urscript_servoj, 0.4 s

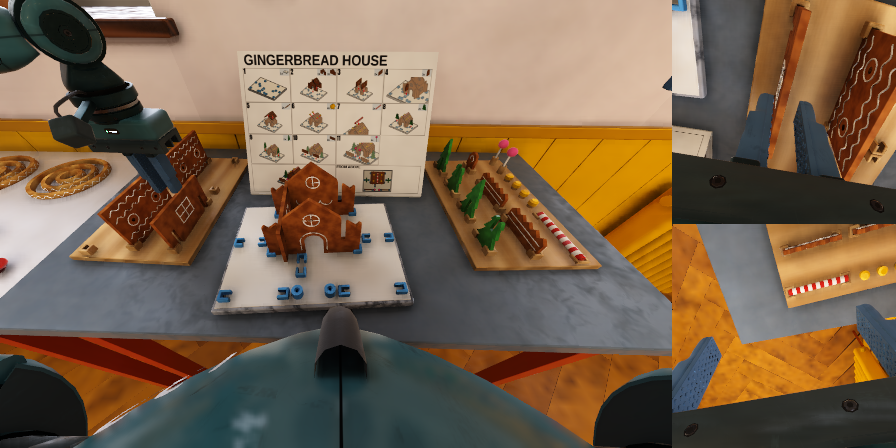R joints 165 61 -133 92 -57 115 -64, 352 -392 287, -1 1 -100, 100 0 -1, 110. L joints 133 59 -122 105 111 -90 38, 427 307 118, 0 0 -100, 4 100 0, 19. Torso joints 250. Base. Head 1 47. Camera 109 1 358, 69 1 -73, 1 -100 0
servoj([2.8798, 1.0670, -2.3200, 1.6129, -0.9953, 2.0137, -1.1231]) # right
rq_move(0) # right
servoj([2.3222, 1.0263, -2.1376, 1.8326, 1.9460, -1.5735, 0.6548]) # left
rq_move(212) # left
set_torso([0.250])
set_base([0.000, 0.000, 0.0000])
set_head([0.0146, 0.8145])

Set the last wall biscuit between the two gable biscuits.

servoj([2.2752, 1.0391, -2.1497, 1.8584, 1.9049, -1.5231, 0.6665]) # left
set_head([0.0156, 0.8131])
